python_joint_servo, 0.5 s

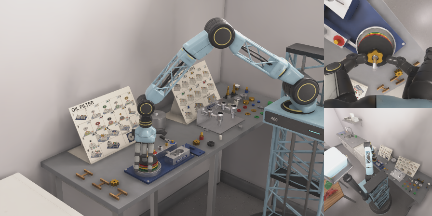R joints 38 51 -1 89 2 40 -79, 634 -471 83, 0 1 -100, 79 62 1, 46, tips 0 -38 158, 30 124 157, 0 31 159, -30 125 157. Torso joints 610. Base. Camera 2007 855 1209, -68 -61 -41, -67 74 1
arm.servo_j([0.670, 0.894, -0.025, 1.559, 0.037, 0.691, -1.382])
arm.gripper.move(0.046)
arm.move_thumb(0.000, -0.038, 0.158)
arm.move_index(0.030, 0.124, 0.157)
arm.move_middle(0.000, 0.031, 0.159)
arm.move_ring(-0.030, 0.125, 0.157)
torso.move(0.610)
base.move(0.000, 0.000, 0.000)

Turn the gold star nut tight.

arm.servo_j([0.633, 0.856, -0.021, 1.647, 0.039, 0.642, -1.345])
arm.gripper.move(0.045)
arm.move_thumb(0.000, -0.034, 0.157)
arm.move_middle(0.000, 0.033, 0.160)
arm.move_ring(-0.030, 0.124, 0.158)
base.move(0.000, 0.000, 0.002)
